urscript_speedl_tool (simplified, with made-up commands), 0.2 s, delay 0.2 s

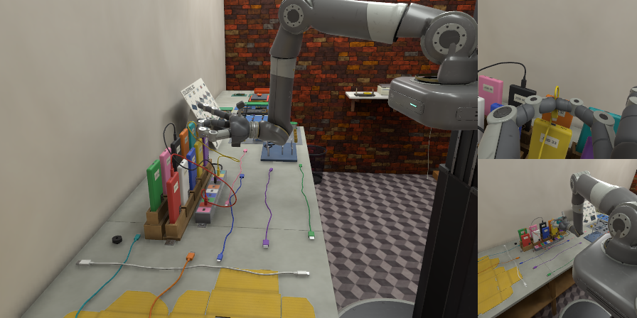R -143 328 1205, -99 -10 -13, -11 -16 98, 0, tips 0 -14 158, 30 126 156, 0 5 161, -30 127 155. Base. Camera 1338, 0 34 94, 100 1 0

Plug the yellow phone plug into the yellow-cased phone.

speedl(in_tool([-0.022, -0.003, 0.002, -0.06, 0.03, -0.03]), a=5)
rq_move(255)
set_thumb([0.000, 0.000, 0.000])
set_index([0.000, 0.000, 0.000])
set_middle([0.000, 0.000, 0.000])
set_ring([0.000, 0.000, 0.000])
set_base([0.000, 0.000, 0.00])
